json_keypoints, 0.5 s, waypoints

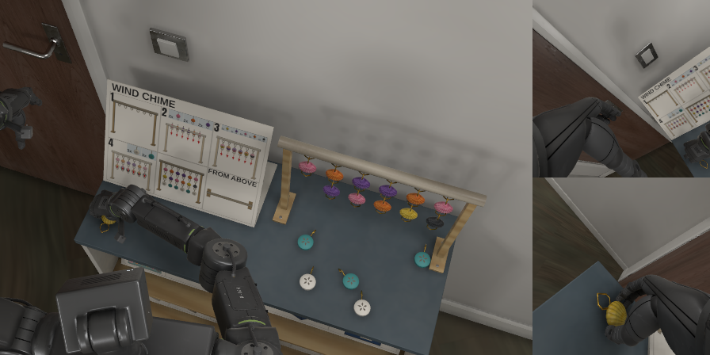R 485 241 774, 13 -2 -99, 18 98 1, 34, tips 13 16 104, 20 64 105, 5 63 105, -9 33 52, -18 33 47. L 478 310 1237, 0 0 -100, -100 0 0, 81, tips 13 10 103, 18 -89 104, 3 -90 105, -11 -90 102, -24 -88 86. Base. Camera -169 -264 2455, 44 7 -90, 15 -99 0
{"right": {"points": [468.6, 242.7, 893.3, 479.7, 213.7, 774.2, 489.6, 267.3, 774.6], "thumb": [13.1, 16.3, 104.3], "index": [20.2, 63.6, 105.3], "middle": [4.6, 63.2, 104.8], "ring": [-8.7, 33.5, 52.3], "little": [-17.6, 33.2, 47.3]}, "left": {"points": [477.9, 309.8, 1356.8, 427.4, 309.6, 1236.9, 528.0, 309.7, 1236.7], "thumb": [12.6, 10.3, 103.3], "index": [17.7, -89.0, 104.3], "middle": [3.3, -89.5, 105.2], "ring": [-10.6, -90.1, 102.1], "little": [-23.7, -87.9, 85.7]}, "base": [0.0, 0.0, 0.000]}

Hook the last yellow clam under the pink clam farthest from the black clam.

{"right": {"points": [453.5, 182.0, 935.3, 493.1, 156.6, 823.1, 499.8, 195.8, 823.6], "thumb": [14.5, 31.2, 101.3], "index": [19.2, 54.7, 104.1], "middle": [4.7, 55.4, 102.9], "ring": [-8.5, 33.3, 49.3], "little": [-17.5, 32.9, 44.3]}, "left": {"points": [478.0, 309.9, 1356.8, 427.4, 309.8, 1236.9, 528.0, 309.9, 1236.7]}, "base": [-0.2, 0.4, 0.001]}
